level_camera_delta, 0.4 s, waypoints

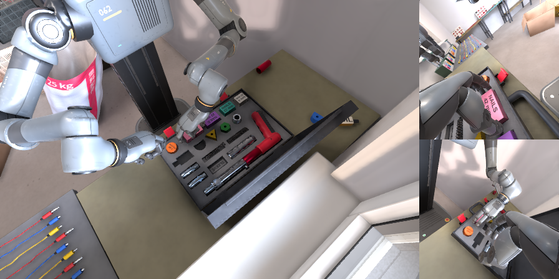R -222 588 259, 0 100 -1, 71 0 71, 40, tips 17 18 124, 26 75 125, 6 75 124, -13 40 66. L -118 720 406, 0 100 1, 79 0 61, 75, tips 16 0 123, 28 -92 125, 6 -92 124, -13 -42 56. Base. Camera 758, -6 89 45, 100 7 0

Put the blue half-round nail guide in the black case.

R500500500500500500501t500500500i500500500m500500500r500500500 L511469501500500500504t500501500i500499500m500497500r500502508 B500500500
